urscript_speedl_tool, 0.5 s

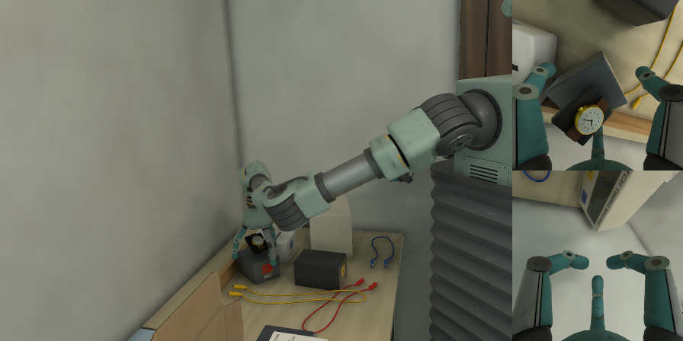R 369 371 1386, -53 57 63, -66 -74 13, 29, tips 0 -22 133, 20 11 133, -19 11 133. L -30 547 1210, 0 100 0, 49 0 -87, 131, tips 0 69 147, 66 -36 147, -67 -38 147. Base. Camera 625, -2 24 97, 100 8 0

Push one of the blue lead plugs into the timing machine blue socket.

speedl(in_tool([0.000, 0.000, 0.000, 0.00, 0.00, 0.00]), a=5) # right
rq_move(203) # right
set_thumb([0.000, 0.000, 0.000]) # right
set_index([0.000, 0.000, 0.000]) # right
set_middle([0.000, 0.000, 0.000]) # right
speedl(in_tool([0.001, -0.001, -0.122, 0.00, 0.00, 0.00]), a=5) # left
rq_move(0) # left
set_thumb([0.000, 0.008, 0.000]) # left
set_index([-0.002, 0.000, 0.000]) # left
set_middle([0.002, 0.001, 0.000]) # left
set_base([0.000, 0.000, 0.000])
